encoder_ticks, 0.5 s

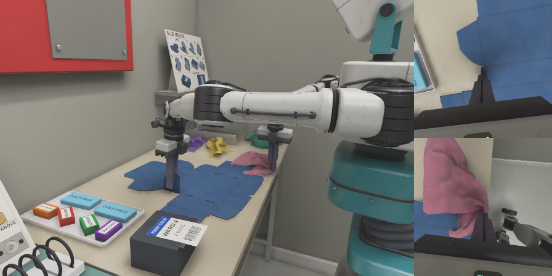R joints 89 56 -103 120 -101 83 -29, 382 -256 25, 1 -10 -99, -100 -8 0, 2. L joints 89 13 -103 53 -86 76 -135, 613 120 28, 7 1 -100, 8 -100 0, 2. Torso joints 381. Base. Camera 74 784 429, 50 -83 -27, -85 -52 3
3059,2687,872,3418,901,2993,1718,2,3056,2193,873,2653,1070,2909,510,2,381,0,0,2048

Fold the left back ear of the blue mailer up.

3079,2702,885,3410,926,3013,1690,3,3054,2192,872,2652,1069,2906,513,0,380,0,0,2048
